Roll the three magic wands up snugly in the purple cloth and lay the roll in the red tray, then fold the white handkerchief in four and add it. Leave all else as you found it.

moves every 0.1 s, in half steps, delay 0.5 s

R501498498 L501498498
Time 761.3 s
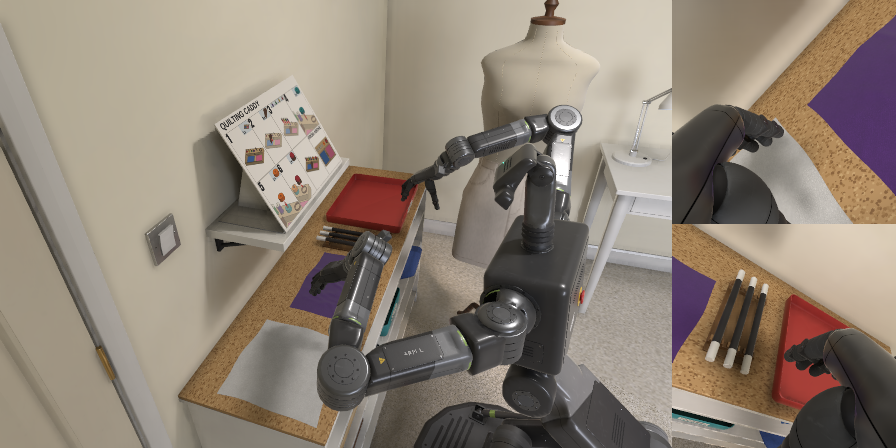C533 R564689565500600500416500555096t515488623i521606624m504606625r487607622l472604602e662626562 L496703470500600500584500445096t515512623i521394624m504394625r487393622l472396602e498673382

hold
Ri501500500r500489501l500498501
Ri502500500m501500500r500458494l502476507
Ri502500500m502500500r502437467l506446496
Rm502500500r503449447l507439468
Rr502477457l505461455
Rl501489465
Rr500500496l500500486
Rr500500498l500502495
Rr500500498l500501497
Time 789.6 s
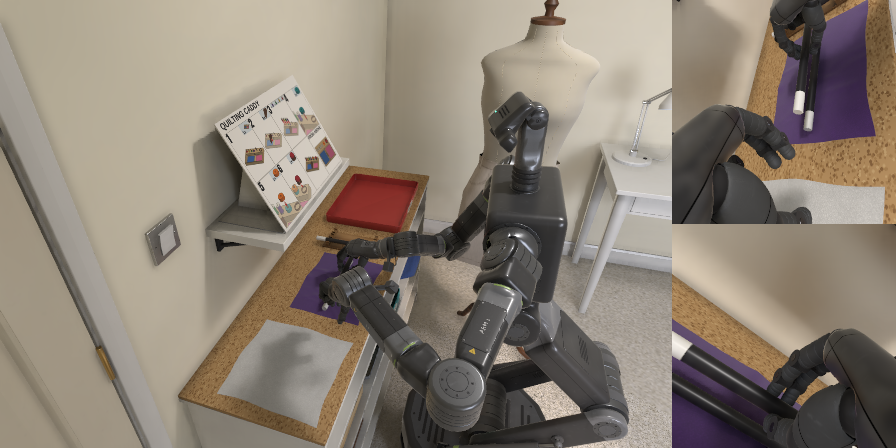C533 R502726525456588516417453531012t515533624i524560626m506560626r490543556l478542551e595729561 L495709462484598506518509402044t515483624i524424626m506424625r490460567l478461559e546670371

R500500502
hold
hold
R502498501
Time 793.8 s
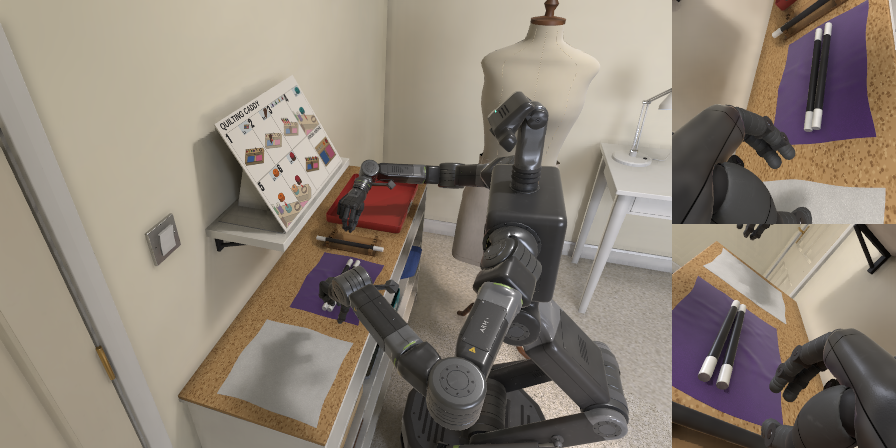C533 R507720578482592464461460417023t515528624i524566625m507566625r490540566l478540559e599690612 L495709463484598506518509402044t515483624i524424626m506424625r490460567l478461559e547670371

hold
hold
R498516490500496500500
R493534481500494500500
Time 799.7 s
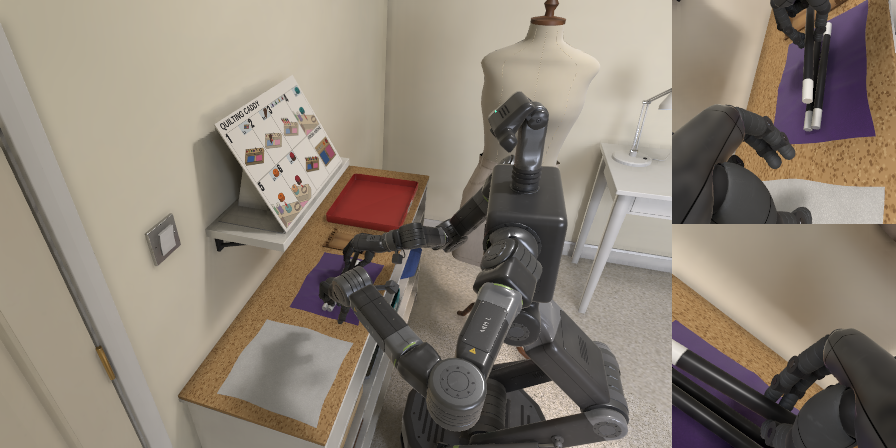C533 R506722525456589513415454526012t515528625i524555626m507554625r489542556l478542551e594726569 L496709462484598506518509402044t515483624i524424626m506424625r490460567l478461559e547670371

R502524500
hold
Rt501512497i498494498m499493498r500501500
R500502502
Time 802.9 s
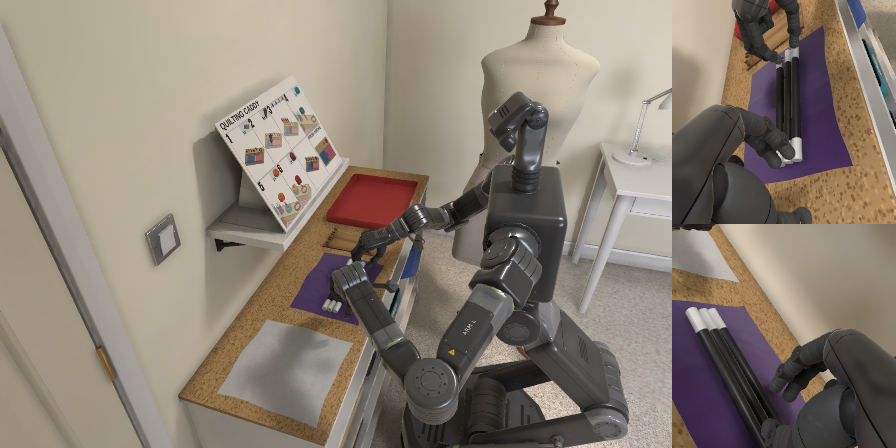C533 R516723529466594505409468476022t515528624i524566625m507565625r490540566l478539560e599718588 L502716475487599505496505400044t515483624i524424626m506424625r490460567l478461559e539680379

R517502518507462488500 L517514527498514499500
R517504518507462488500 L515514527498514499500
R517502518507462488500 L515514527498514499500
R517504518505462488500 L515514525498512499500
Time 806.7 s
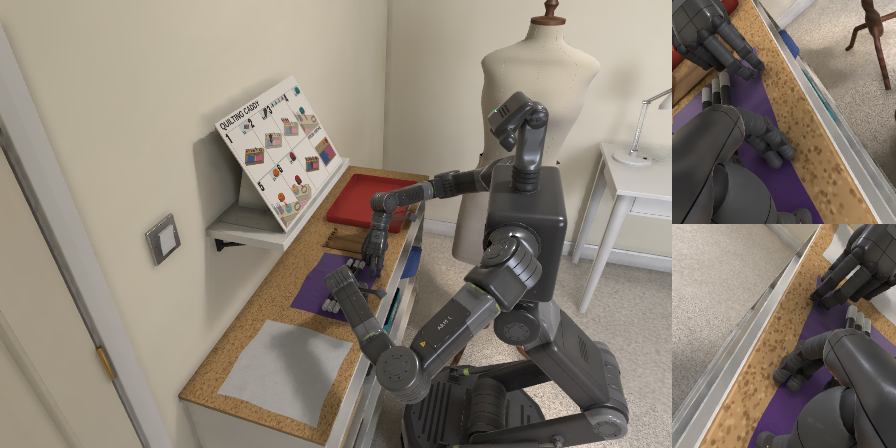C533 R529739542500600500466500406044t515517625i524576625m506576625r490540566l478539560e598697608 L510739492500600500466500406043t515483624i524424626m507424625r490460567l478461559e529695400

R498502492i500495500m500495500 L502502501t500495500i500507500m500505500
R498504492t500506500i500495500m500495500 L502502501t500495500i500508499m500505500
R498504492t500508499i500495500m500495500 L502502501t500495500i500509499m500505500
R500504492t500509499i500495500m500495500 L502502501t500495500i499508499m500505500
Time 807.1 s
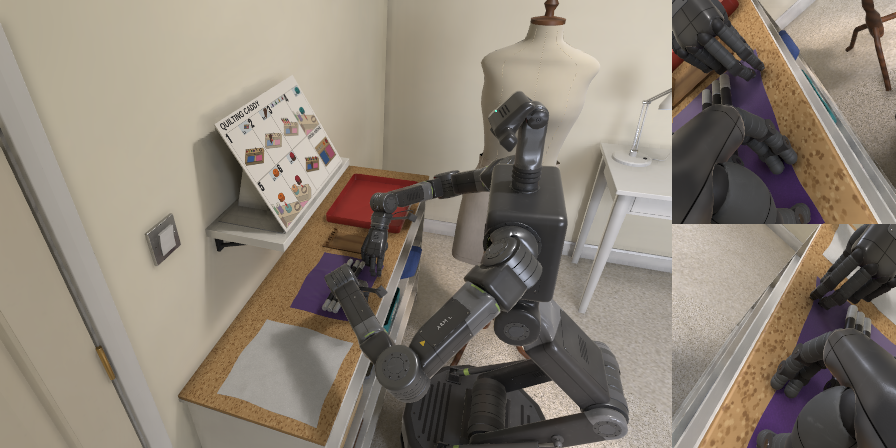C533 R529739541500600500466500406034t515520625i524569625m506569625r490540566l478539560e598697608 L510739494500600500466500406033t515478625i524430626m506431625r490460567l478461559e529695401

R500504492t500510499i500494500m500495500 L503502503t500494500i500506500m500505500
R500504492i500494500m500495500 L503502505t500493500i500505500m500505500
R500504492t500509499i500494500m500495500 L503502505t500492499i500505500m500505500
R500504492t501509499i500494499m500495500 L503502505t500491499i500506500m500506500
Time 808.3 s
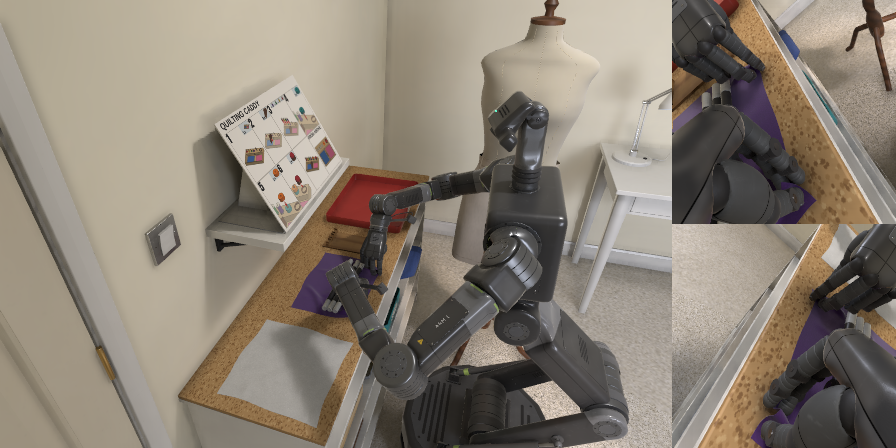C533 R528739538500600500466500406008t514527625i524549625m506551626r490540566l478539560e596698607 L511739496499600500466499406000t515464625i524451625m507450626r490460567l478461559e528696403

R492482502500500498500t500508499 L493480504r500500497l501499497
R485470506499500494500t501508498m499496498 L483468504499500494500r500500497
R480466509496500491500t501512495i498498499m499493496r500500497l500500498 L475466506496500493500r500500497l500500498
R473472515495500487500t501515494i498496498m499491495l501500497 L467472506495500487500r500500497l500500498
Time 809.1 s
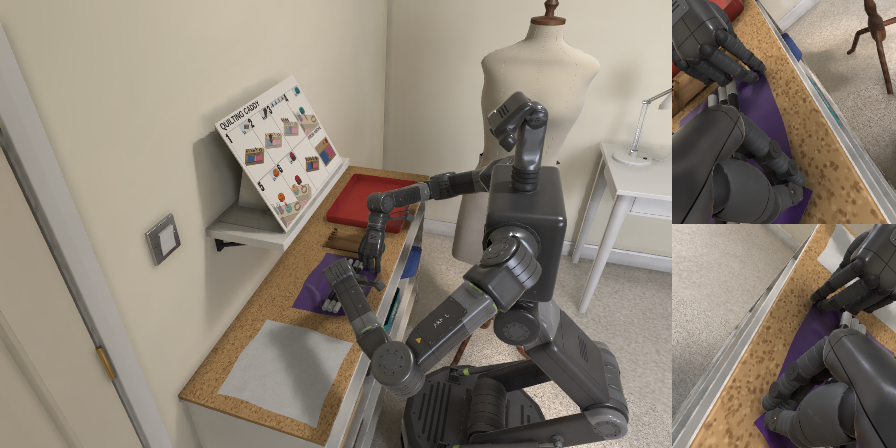C533 R526736538502600500466500406000t515537626i524547624m507549627r490540566l478539560e593697606 L510736497501600500466500406000t516461625i523454624m508450626r490460563l479460556e527695405

R496494501500500498500r500500497l500500498 Ll500499498
R502496500l500500498 Lr499499499
Rr500501497l500501498 Lr499499499
Rl500501498
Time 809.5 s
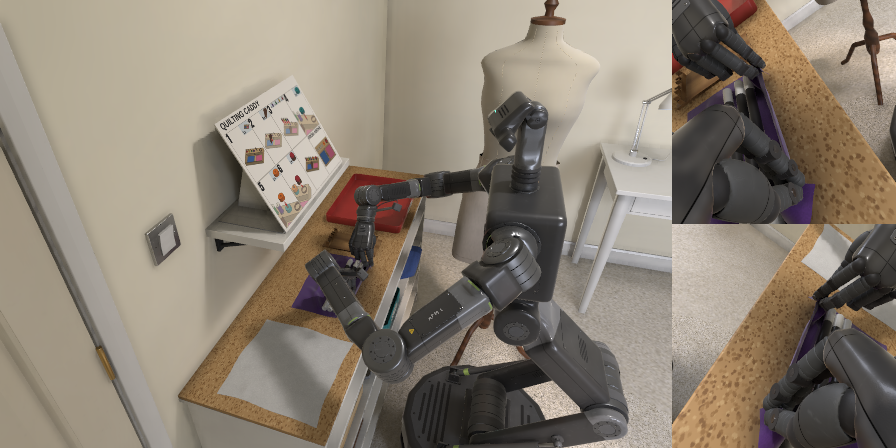C533 R521731541513599495466500406000t516538625i523547624m507549626r490540562l479539556e587694604 L503731498512599496466500406000t516461625i523454624m508450626r490460559l479460554e522693412

Lr500499499
Rr500501499l500501499
R502500500 L500500498r500499499
Rr500501499
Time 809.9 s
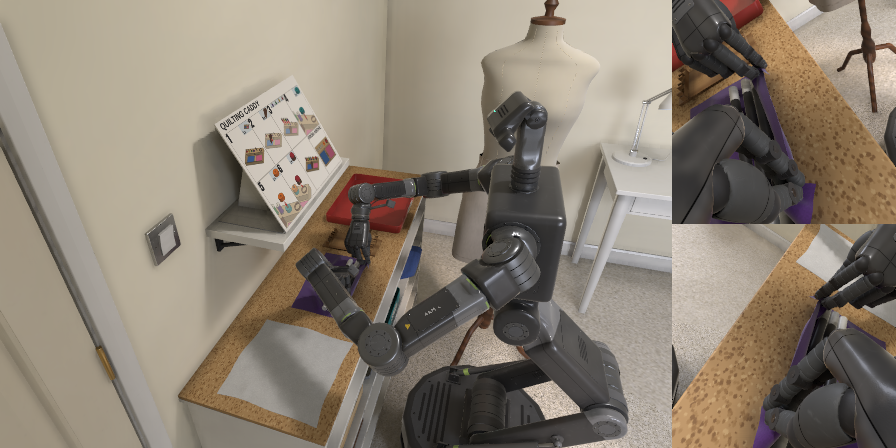C533 R519731542516599494466500406000t516539625i523546624m506548626r490540559l479540553e585693603 L500730499517598495466501406000t516461625i523454624m508450626r490459557l478458551e521692415

R502500500r499501499
hold
Rr500501500
hold
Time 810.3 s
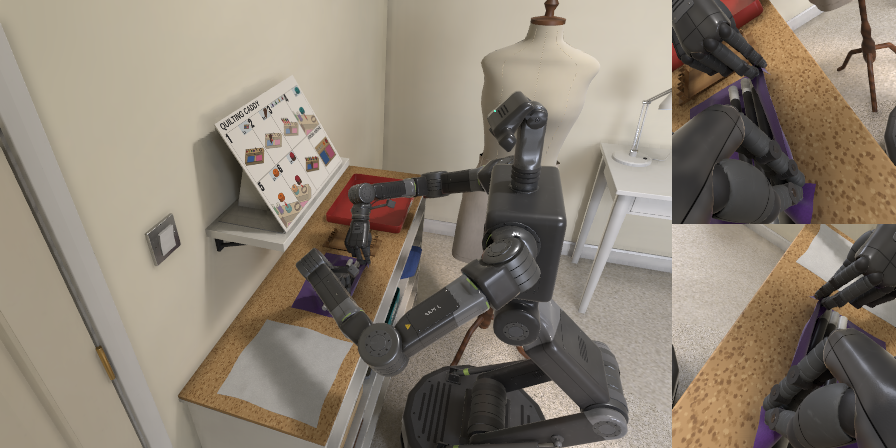C533 R519731542516599494466500406000t516539625i523546624m506548626r490541557l478541551e585693603 L500730499517598495466501406000t516461625i523454624m508450626r490458556l478458551e521692415

hold
hold
hold
R487500507499500494500 L486500503497500497500
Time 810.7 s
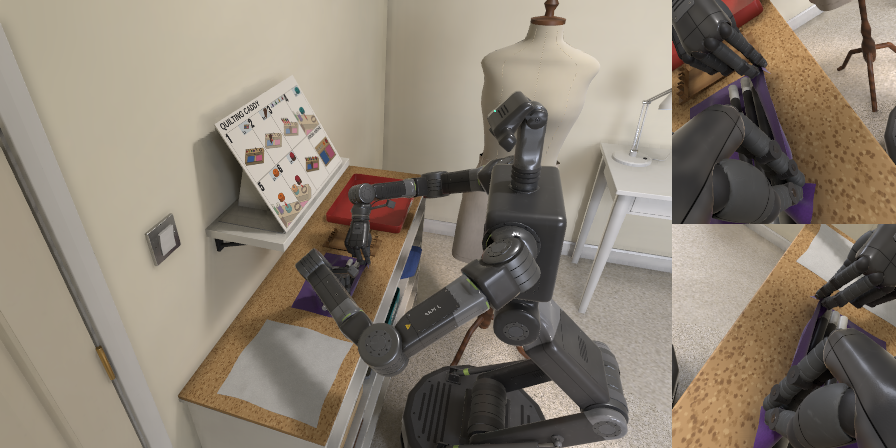C533 R519731542516599494466500406000t516539625i523546624m506548626r490542556l478542551e585694603 L500731499517598495466501406000t516461625i523454624m508450626r490457556l478458551e521692415

R472502513496500491500 L471502509496500491500
R461504516495500487500 L462506514495500487500
R459508517495500487500 L460508512494500485500
R465508515496500484500 L466508511494500485500
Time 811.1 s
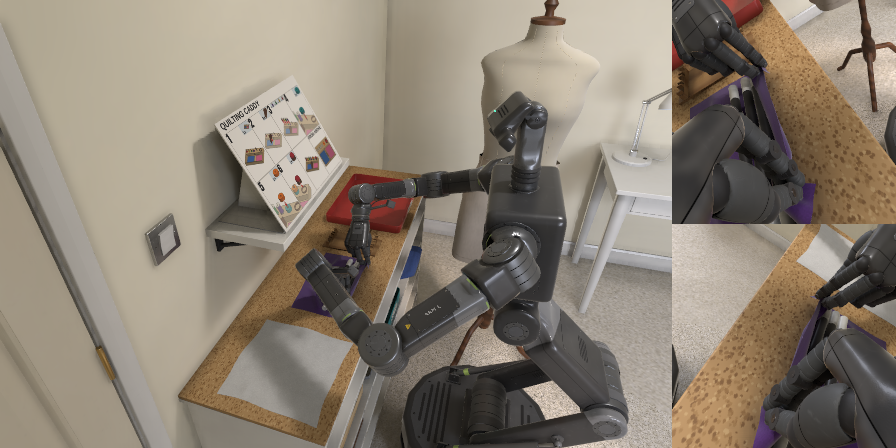C533 R519731542516599494466500406000t516539625i523546624m506548626r490543556l478542551e585694603 L500731499517598495466501406000t516461625i523454624m508450626r490457556l478458551e521692415

R470508512496500484500 L468506510494500485500
R478506510496500484500 L475508508494500485500
R483506506495500487500 L479506507495500489500
R493504504 L490504502497500495500
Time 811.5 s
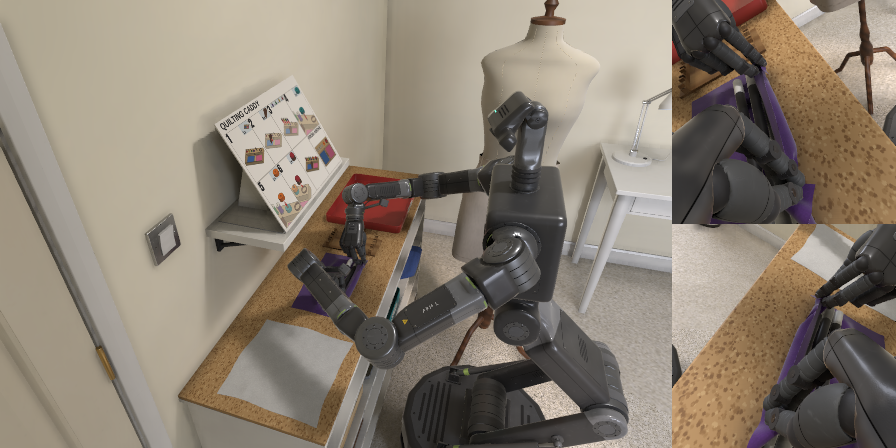C533 R515732544521597492466500406000t516539624i523546624m506548626r490543556l478542551e581693600 L496731500522597492466500406000t516461625i523453624m508450626r490457556l478458551e519692420

hold
hold
hold
hold
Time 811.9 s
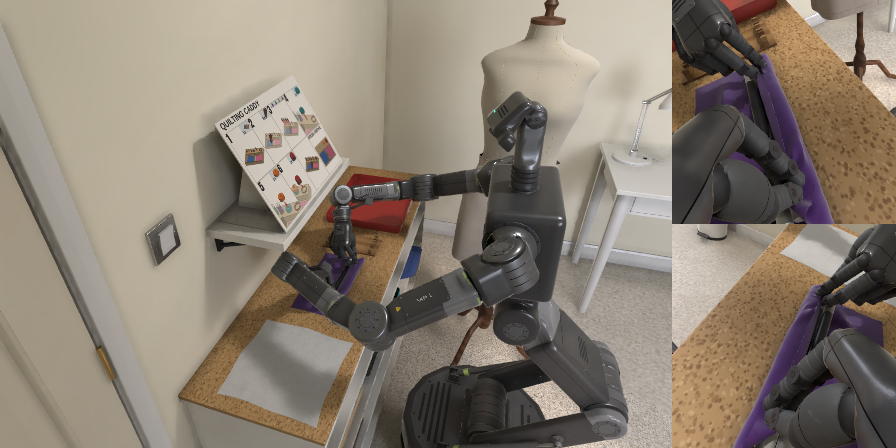C533 R508733546532594489466500406000t516539624i523546624m506548626r490543556l478542551e573691593 L489733502533594489466501406000t516460625i523453624m508450626r490457556l478458551e516690431

hold
hold
hold
R500498502t500512496i499497499m500494496 L498498500t500488496i499502499m498507497
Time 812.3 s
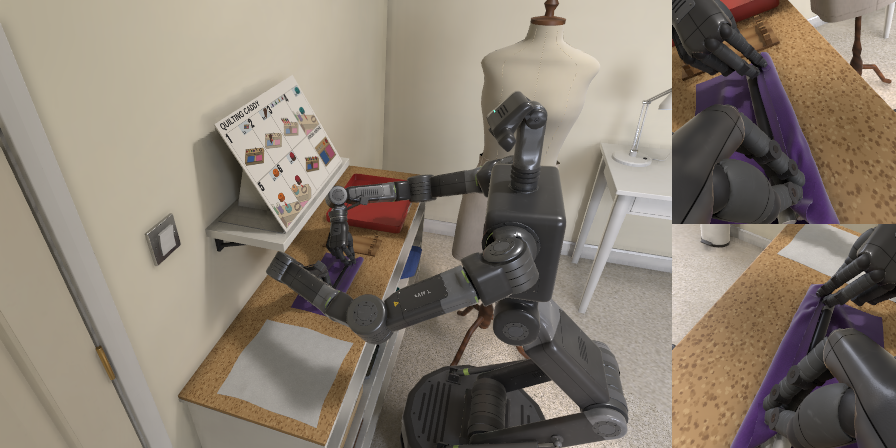C533 R507734547535593487466500406000t516539624i523546624m506548626r490543556l478542551e571691591 L488734503535593488466500406000t516460625i523453625m508450626r490457556l478458551e515689434

R497498503t500502499i501507502m501504499r500499502l500499501 L496498501t500498498i501493501m499497499r500501502l500501501
R495498503t499486500i503523503m501515500r500498507l501498505 L494496501t499515500i503480502m500481500r500502507l500501503
R492496502t499478501i501529501m500525500r500498508l501497506 L494496501t500519500i501474501m499477499r500502506l501502508
R492496502t499479500i501522499m499520499l501499506 L495496503t499522500i500482500m499482499l501502507
R494494501i499512498m499514499r500500504 L495496503t500513500i499487499m499489499r500500502
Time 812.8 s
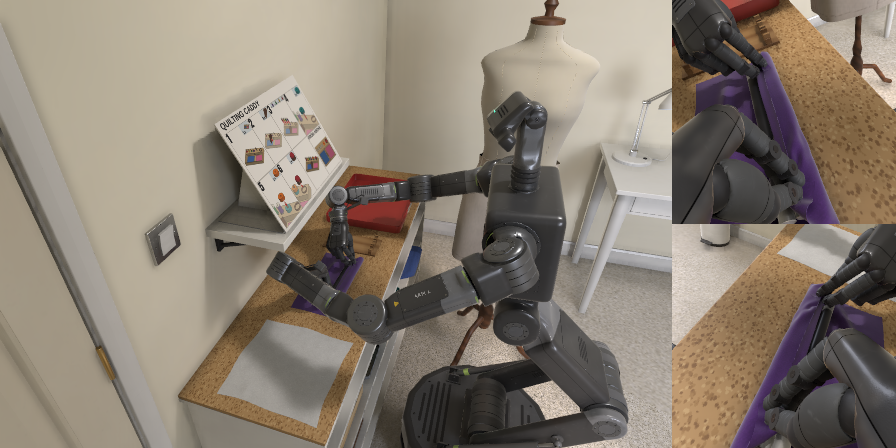C533 R507734547535593487466500406000t516539624i523546624m506548626r490543556l478542551e571691591 L488734503535593488466500406000t516460625i523453625m508450626r490457556l478458551e515689434

R499490502501500504500l500500502 L496490499501500504500r500500502
R501484506504500509500t500499500e508490516 L497484495504500509500r500500502l500500501
R501474512507500519500l500500501 L494472491507500519500r500500502
R494466518509500527500 L488468493509500527500r500500502e497488457
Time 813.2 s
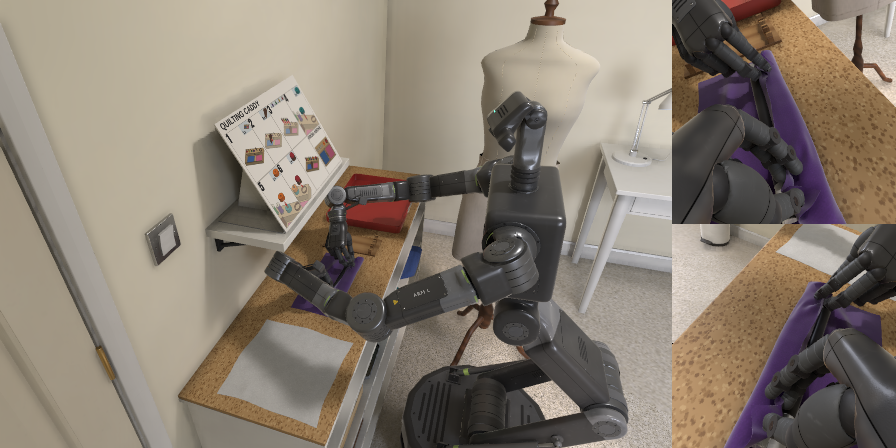C533 R506734548535593487467500406020t515528625i525565627m507562626r490541562l479539555e570690591 L486734503535593488466500406020t515470624i525436626m507434626r490459561l478460555e515688436

R468470527510500532500 L465470507512500532500e495482479
R438482534513500536500 L439482521513500536500
R419490539513500536500 L426490533513500536500
R421494537513500534500 L426494535513500534500
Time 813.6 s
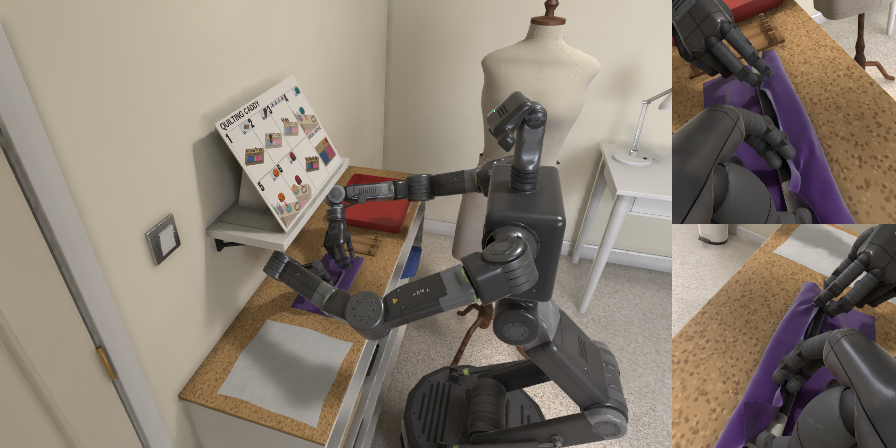C533 R505733548533594488466500406045t515517624i524576625m506576625r490541566l479539559e570689591 L485732503533594488466500406045t515483624i524423625m506424625r490460564l479461559e515688435

R436494531511500526500 L441494529511500526500
R454496522507500521500 L458494521507500521500
R478496510 L480496509
R493496504501500506500
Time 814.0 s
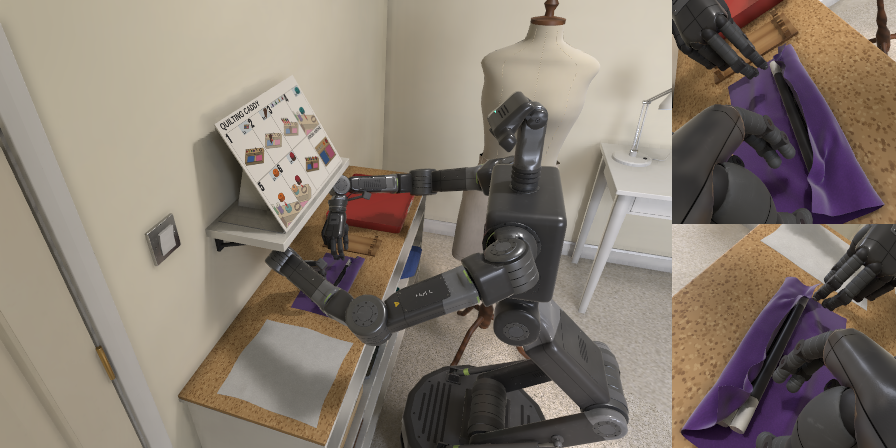C533 R498728553513599495467500406045t515517624i524577625m506576625r490541566l479539560e572686595 L477728504513599496466500406045t515484624i524423625m506423625r490460566l479461560e514685431

hold
R502498500 L502498500
hold
hold
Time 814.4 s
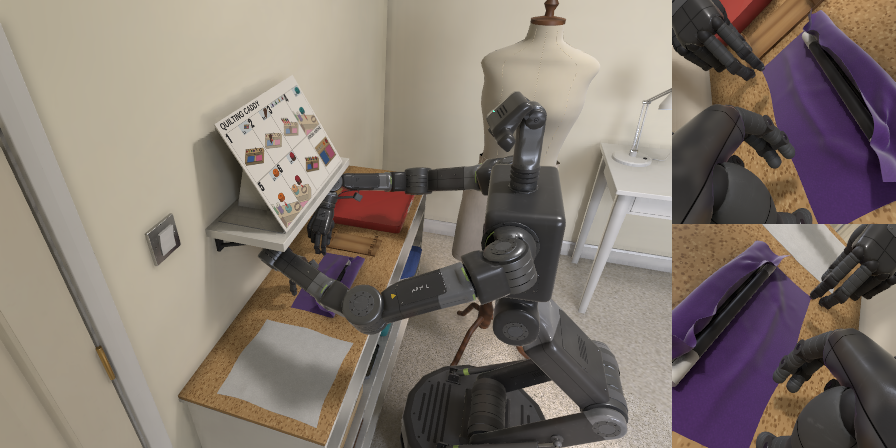C533 R483727560494600502467500406045t515517624i524577625m506576625r490541566l479539560e567684592 L464727510494600502466500406045t515484624i524423625m506423625r490460566l479461560e513683437

hold
R503498497 L504494501
hold
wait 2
R504512501499500496500 L502514500499500496500
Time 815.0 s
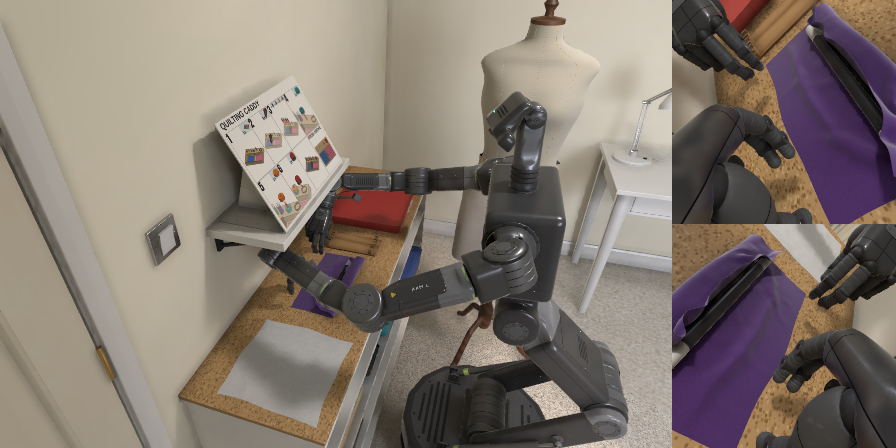C533 R482727560492600503467500406045t515517624i524577625m506576625r490541566l479539560e567684592 L463727511492600503466500406045t515484624i524423625m506423625r490460566l479461560e513683437

R504528501498500490500 L502530500498500492500
R506540499497500488500 L502540501497500488500
R504538499496500491500 L500536502496500491500
R504532501499500494500 L502530500497500495500
R504524499499500496500 L504524499499500496500
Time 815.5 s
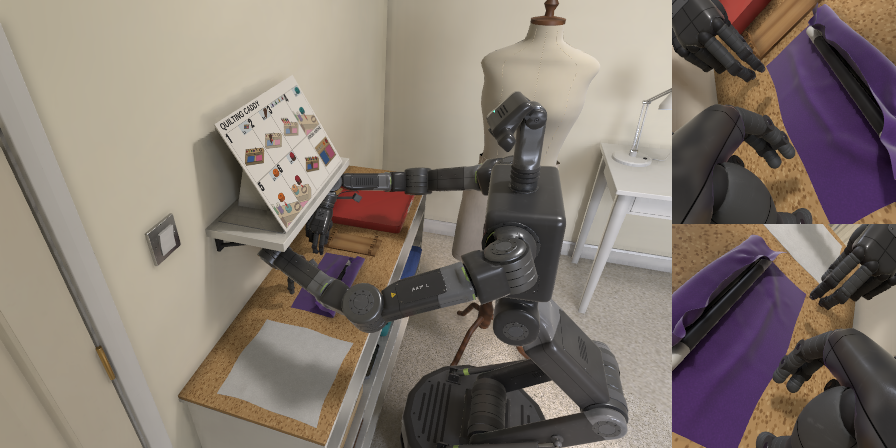C533 R482727560492600503467500406045t515517624i524577625m506576625r490541566l479539560e567684592 L463727511492600503466500406045t515484624i524423625m506423625r490460566l479461560e513683437

R503520497 L504522499
R504518499 L502518500500500500500
R502510501 L502510500
hold
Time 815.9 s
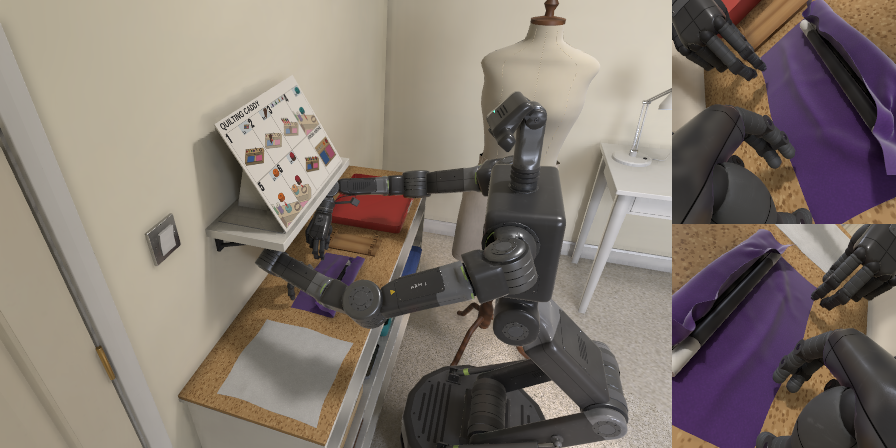C533 R483734560498600501467500406045t515517624i524577625m506576625r490541566l479539560e565685588 L463734511499600501466500406045t515484624i524423625m506423625r490460566l479461560e513684442

hold
R502504500
Lt500499500i499500500
L502502500
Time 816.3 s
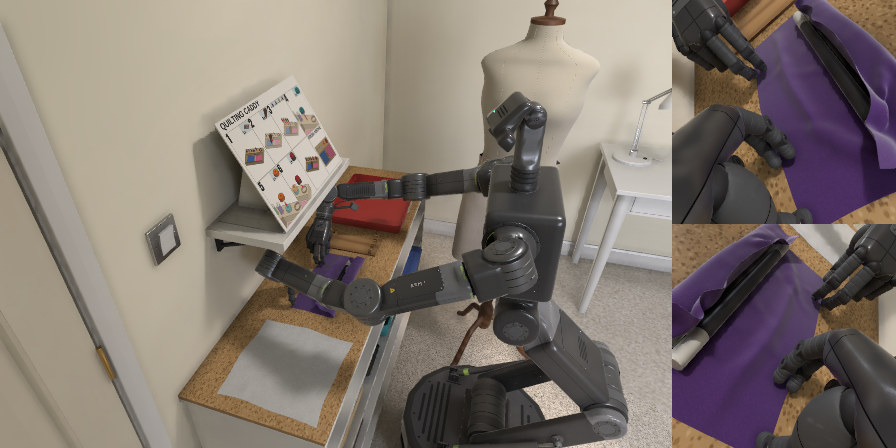C533 R483739560500600500467500406045t515517624i524577625m506576625r490541566l479539560e565687586 L463739511500600500466500406045t515484624i524423625m506423625r490460566l479461560e514685445

hold
Ri499500500
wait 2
R502504500t500505500i500495500m500496500 L502502501t500494500i500505500m500504500
R501504498 L503502503t500495500
R499504496m500496500 Lm500504500
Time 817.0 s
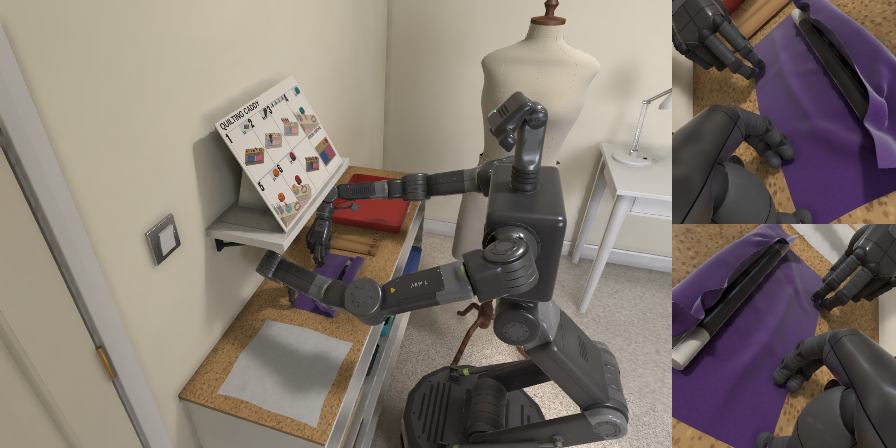C533 R483739560500600500467500406045t515517624i523577625m506576625r490541566l479539560e564687586 L463739511500600500466500406045t515484624i523423625m506423625r490460566l479461560e514685445

R499504496t500505500i500495500m500496500 L503504503t500495500i500505500m500504500
R500504494i500495500m500496500 L503504505t500495500i500505500m500504500
Rt500505500i500495500m500496500 L503504505t500494500i500505500m500504500
R501506496t500506500i500494500m500496501 L503504505t500493500i500506500m500504501
R501506496t500506500i500494500m500496501 Li500506500m500504501
R500506494t500507499i500494499m500495500 L503504505t500492499i500506500m500505500
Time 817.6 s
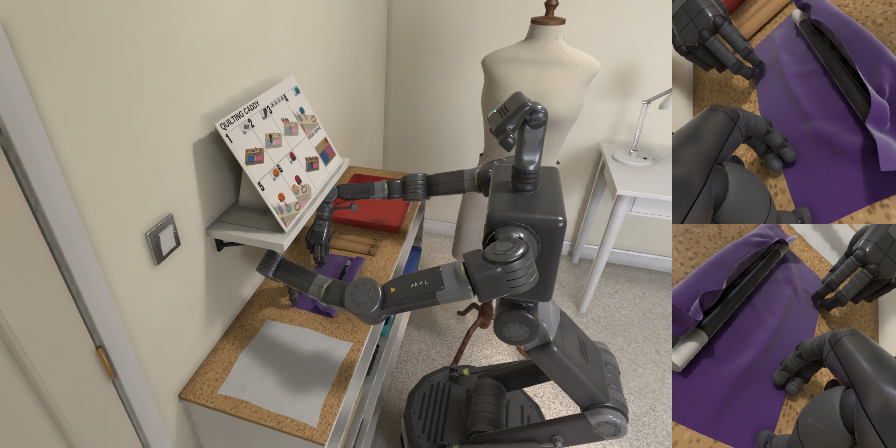C533 R483739560500600500467500406040t515518625i524574625m506572625r490541566l479539560e564687586 L464739511500600500466500406040t515482625i524427625m506428625r490460566l479461560e514685445

R501506496t500508499i500493499m500494499 L503504503t500492499i500507499m500506499
R501506496i500493500m500494500 L503504503t500493499i500507499m500506499
R500504494m500495500 L502504501t500495500i500506500m500505500
R500504492t500507500i500495500m500495500 L504504501t500496500i499506500m500504500
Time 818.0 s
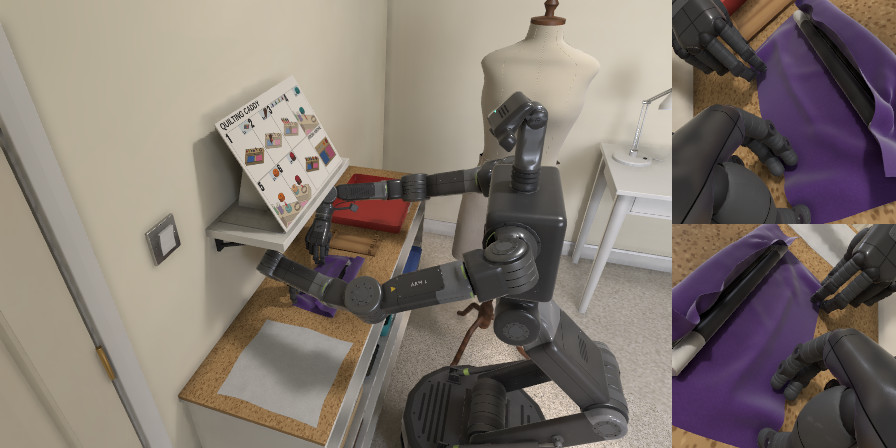C533 R483739559500600500467500406033t515521625i524570626m506567626r490541566l479539560e564687585 L464739513500600500466500406032t515479625i524431626m506433626r490460566l479461560e514685446

R500504494t500505500i500495500m500495500 L504504501t500495500i499506500m500504500
Rt500505500i500495500m500495500 Lt500495500i500507499m500505500
R500506494t500507500i500494500m500495500 L502504500t500495500i500507499m500505500
R500506492t500508500i500494500m500495500 L502504500t500495500i500507499m500505500
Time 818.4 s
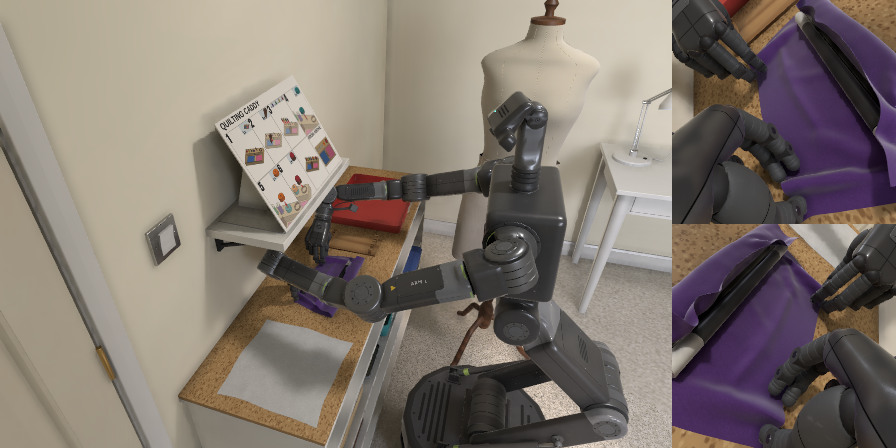C533 R482739558500600500467500406019t515527624i524561625m506559625r490541566l479539560e563687585 L464739514500600500466500406018t515472624i524438626m506440625r490460566l479461560e514685447

Rt500509499i500493499m500495500 L502504500t500495500i499501500m500505500
Rt500506499i500493499m500495500 L502504500t500495500m500505500
Rt500510498i499498499m500499499 Lt500494500i500498500m500505500
Rt501515496i499497499m500498498r500500499l500500499 Lt500493500
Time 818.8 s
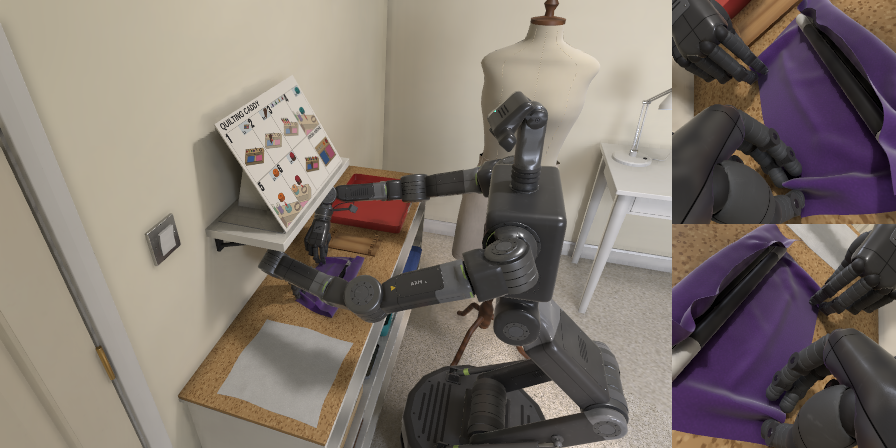C533 R482739557500600500467500406012t515528625i524557626m506554625r490541566l479539560e563687584 L465739515500600501466501406008t515466624i524442626m506445625r490460566l479461560e514685447

R502504493t501520494i498496498m500496497r500500497l501500497 L502502500t500491499
R506492492t502518495e507496511 L506492499t500491499
R513478493499500502500t502514496r500500497l501501497 L514480497500500502500t500491497i499503499m500504498
R521464495501500506500r500500497l500500498 L521466493503500505500t500489496i499507498m500505497r500500498l500500498e498500453
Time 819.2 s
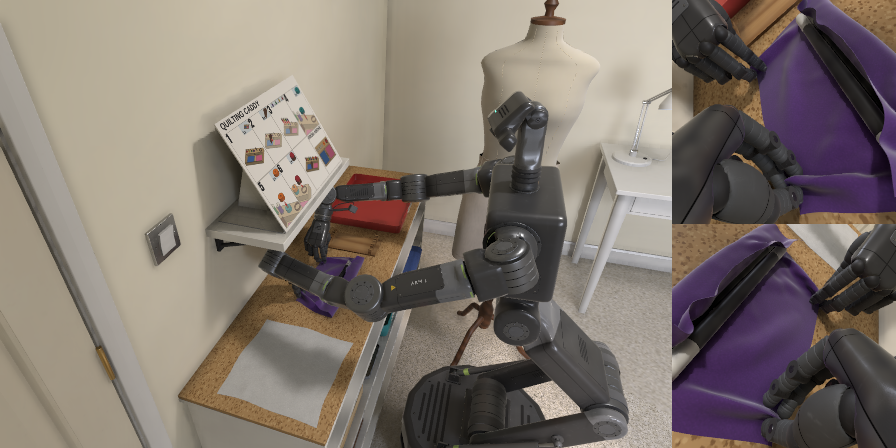C533 R482739557500600501466501406005t515529626i524549625m506548626r490541566l479539560e563686584 L465739515500600500466500406000t515463625i523445626m506451626r490460566l479461560e514685448

R531460492502500510500l500500498 L530460486504500509500t500485495i498509498m499507496r500500497l501500497
R542462487504500516500r500500497l500500498 L538462480505500513500
R548468486504500517500l500501498 L544466479506500517500t500485495r500500497l501499497
R554470486507500519500r500500497l500501498 L548468478507500521500r500500497
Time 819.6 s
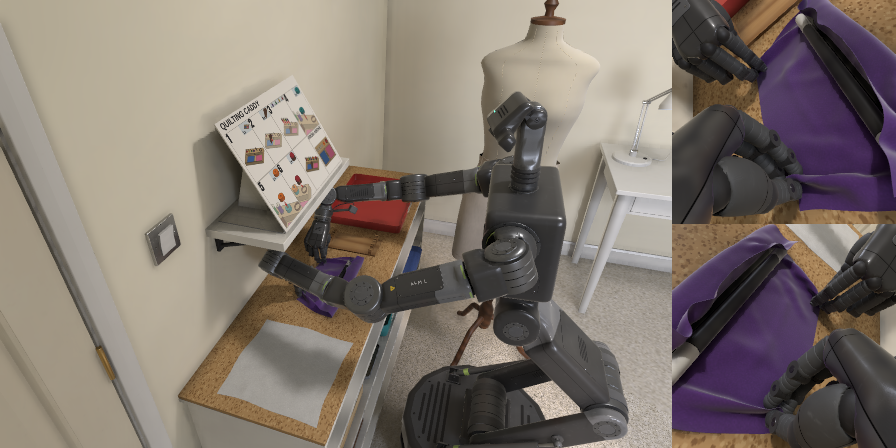C533 R482738556500600500467501406000t515537624i523548625m507548624r490541563l479539557e563687584 L465738515500600500466500406000t516458626i524444626m506452626r490460566l479461560e514685447

R554470486507500521500l500501498 L550470479509500520500i499509497l500500498
R552474487507500521500r499501498l500501498 L548474480509500518500t500485495r500500497l500500498
R542476487504498517500 L541476481506500517500l500500498
R527486491502498510500r500501499l500501499 L526484489r500499497l500499498
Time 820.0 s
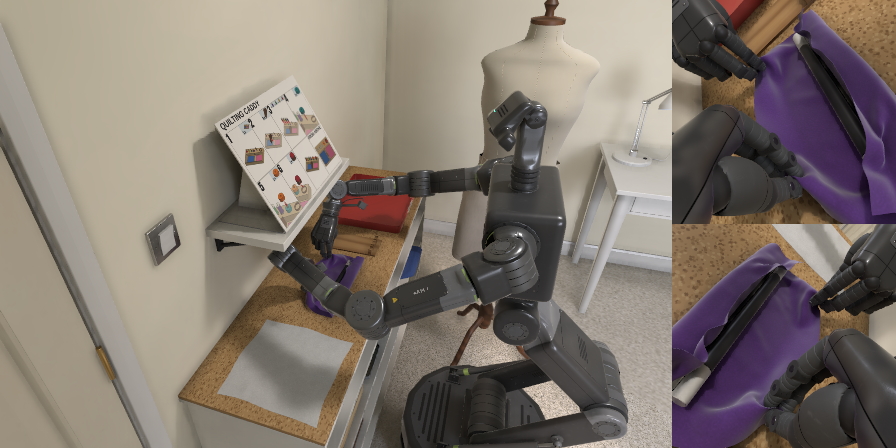C533 R488731554492600503467500406000t515537624i523549625m507548625r490541560l479540554e570687593 L471731512493600502466500406000t516457626i524446626m506454625r490460563l479461557e514686435

R510494498501500504500r500501499 Li497508497l500499498
hold
Rr500501499 Lr500499499l500499499
R502498500 Ll500499499
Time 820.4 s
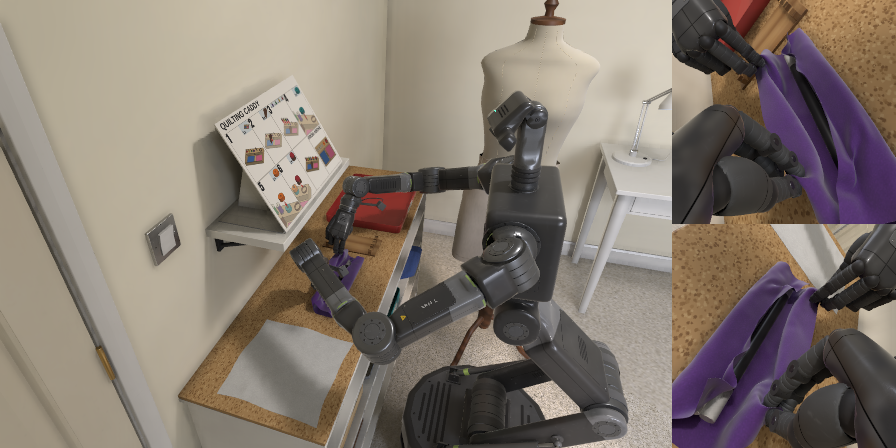C533 R498726552478597508466500406000t515537624i523549625m507548625r490541557l478541552e582689603 L479726509479597508467500406000t516457625i525446626m506454625r490460559l479460554e518689420

Lr499499499
Lr499499499
R512500499501500504500 L509500494503500503500
R528502495505500511500 L523502486505500511500
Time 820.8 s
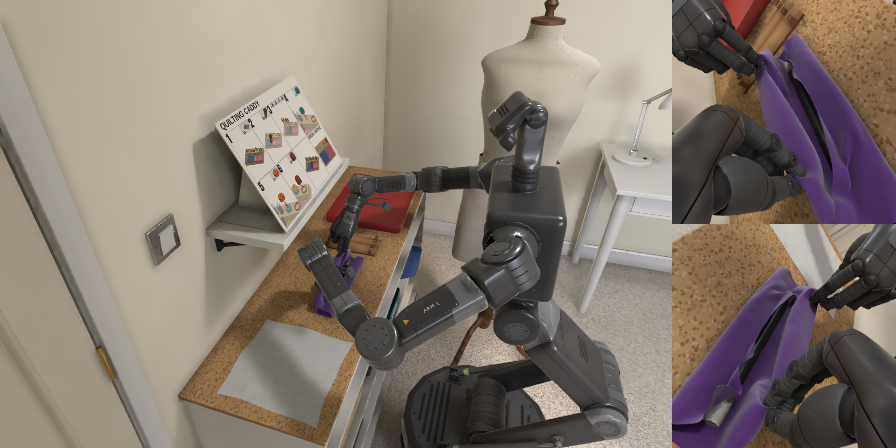C533 R500725551475597509467500406000t515537624i523549625m507548625r490542556l478542551e585689605 L481725508476597508467500406000t516456625i525446626m506453625r490459557l478459552e519689416

R545506491506500517500 L540506478507500519500r500499500
R553508489508500523500i499495498 L549508475508500523500
R553516489508500523500 L547516476508500523500
R547522488507500521500 L542522479507500521500
